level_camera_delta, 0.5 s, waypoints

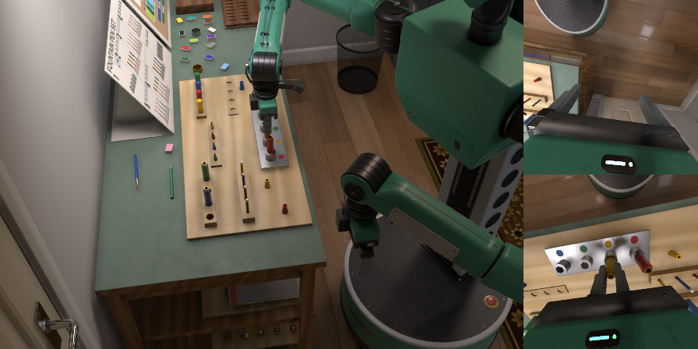R -26 1135 1234, 0 100 0, 13 0 -99, 15. L 157 986 702, 0 100 0, 13 0 -99, 110. Base. Camera 1230, -3 73 68, 100 4 0

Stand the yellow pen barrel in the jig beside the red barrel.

R500500500500500500515 L500500500 B500500500
